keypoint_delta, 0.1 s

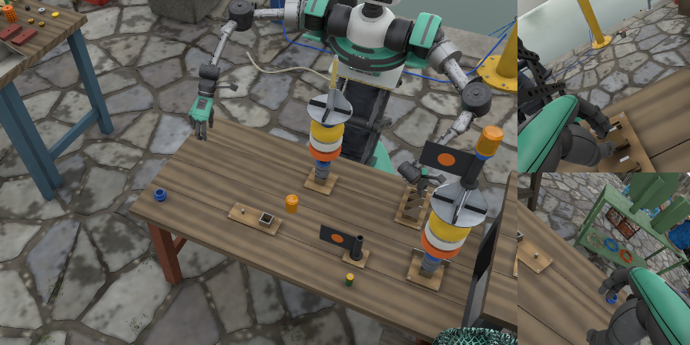R -217 1272 1310, 0 100 0, -36 0 -93, 54, tips 15 12 125, 24 81 125, 6 82 126, -10 40 66, -22 39 59. L 582 1429 1139, 20 97 -10, -44 0 -90, 10, tips 15 -35 125, 24 -60 126, 7 -60 126, -10 -40 66, -21 -39 60. Base. Camera 1523, -1 76 65, 100 2 0

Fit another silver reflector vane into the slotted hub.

R500499500502501505499501496t500500500i500500500m500500500r500500499l501500499 L500519500503501508495501490t500494500i500505500m500506500r500500500l500500500 B500500500
